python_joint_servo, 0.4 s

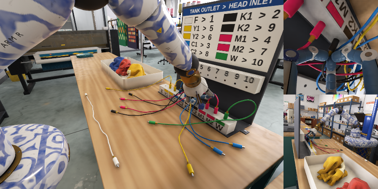R joints 18 53 24 82 13 8 -139, 768 30 903, 65 24 -72, -42 90 -8, 1, tips 0 -13 133, 9 5 131, -1 1 132. Torso joints 528. Base. Camera 289 -339 1190, 41 80 -44, 88 -47 -3
arm.servo_j([0.315, 0.924, 0.411, 1.430, 0.229, 0.144, -2.430])
arm.gripper.move(0.001)
arm.move_thumb(0.000, -0.013, 0.133)
arm.move_index(0.009, 0.005, 0.131)
arm.move_middle(-0.001, 0.001, 0.132)
torso.move(0.528)
base.move(0.000, 0.000, 0.000)

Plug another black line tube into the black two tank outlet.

arm.servo_j([0.315, 0.914, 0.409, 1.428, 0.230, 0.166, -2.419])
arm.gripper.move(0.011)
arm.move_thumb(0.000, -0.017, 0.133)
arm.move_index(0.014, 0.008, 0.132)
arm.move_middle(-0.013, 0.007, 0.132)
